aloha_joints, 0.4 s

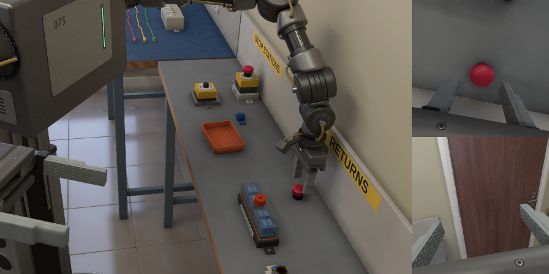R joints -5 63 57 137 -61 -9 -87, 461 -460 1358, 96 26 -7, 27 -95 17, 110. L joints 95 20 -137 76 -46 14 -173, 595 266 915, 0 0 -100, -60 80 0, 56. Torso joints 854. Camera 729 -783 1724, -30 77 -56, 91 40 6
[1.654, 0.346, -2.393, 1.329, -0.800, 0.247, -3.015, 0.51, -0.089, 1.093, 0.993, 2.396, -1.071, -0.160, -1.526, 1.00, 0.854]

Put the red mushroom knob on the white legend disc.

[1.661, 0.329, -2.419, 1.326, -0.783, 0.259, -3.009, 0.51, -0.088, 1.096, 0.993, 2.394, -1.071, -0.159, -1.525, 1.00, 0.853]
